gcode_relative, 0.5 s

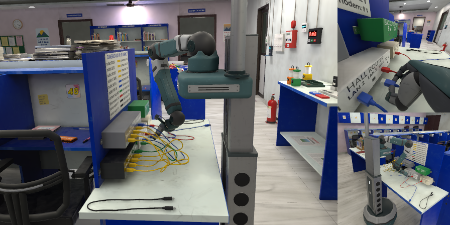R 315 -262 36, 64 -3 -77, -2 -100 2, 3, tips 18 33 107, 19 58 109, 7 44 63. Base. Camera 97 1180 546, 9 -97 -24, -100 -8 -3

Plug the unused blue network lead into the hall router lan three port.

G91 G1 X9.9 Y0.5 Z-0.5 A0.5 B0.5 C1.4 S0.0
M100 (thumb) -0.3 1.2 -0.2
M100 (middle) 0.0 1.0 -1.0
